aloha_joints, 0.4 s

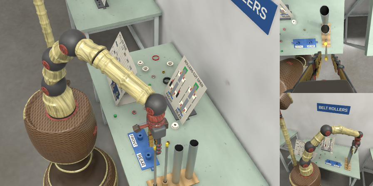R joints 28 20 14 76 0 70 -57, 601 -298 390, 0 0 -100, 48 -88 0, 36. Torso joints 169. Base. Camera 691 -1049 1539, -13 67 -73, 99 16 -3
[0.485, 0.347, 0.243, 1.331, 0.006, 1.215, -0.990, 0.28, 0.169, 0.000, 0.000, 0.000]

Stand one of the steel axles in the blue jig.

[0.487, 0.353, 0.275, 1.360, 0.007, 1.148, -0.991, 0.14, 0.169, 0.000, 0.000, 0.000]
